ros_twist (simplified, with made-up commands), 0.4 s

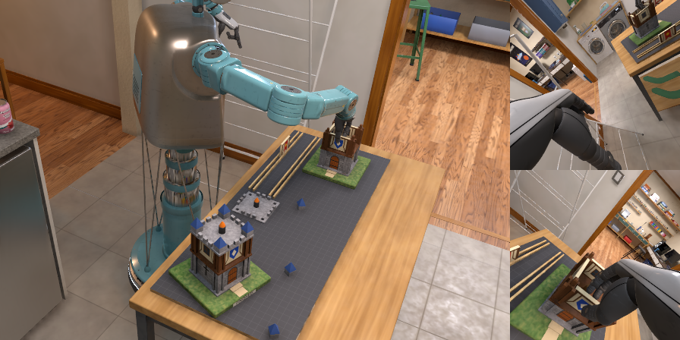R 486 -312 168, -1 3 -100, 76 65 1, 21, tips 15 29 125, 24 65 126, 7 65 125. L 288 392 234, 0 0 -100, -92 39 0, 64, tips 15 8 124, 15 -100 126, 6 -43 74. Base. Camera -339 -1626 1059, 30 76 -57, 94 -32 7

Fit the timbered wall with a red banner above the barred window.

right_twist: {linear: {x: -0.038, y: 0.049, z: 0.092}, angular: {x: -0.07, y: -0.03, z: 0.51}}
right_gripper: {position: 0.021}
right_thumb: {thumb_x: 0.000, thumb_y: 0.000, thumb_z: 0.000}
right_index: {index_x: 0.000, index_y: 0.000, index_z: 0.000}
right_middle: {middle_x: 0.000, middle_y: 0.000, middle_z: 0.000}
left_twist: {linear: {x: 0.000, y: 0.000, z: 0.000}, angular: {x: 0.00, y: 0.00, z: 0.00}}
left_gripper: {position: 0.064}
left_thumb: {thumb_x: 0.000, thumb_y: 0.000, thumb_z: 0.000}
left_index: {index_x: 0.000, index_y: 0.000, index_z: 0.000}
left_middle: {middle_x: 0.000, middle_y: 0.000, middle_z: 0.000}
cmd_vel: {linear: {x: 0.000, y: 0.000}, angular: {z: 0.000}}
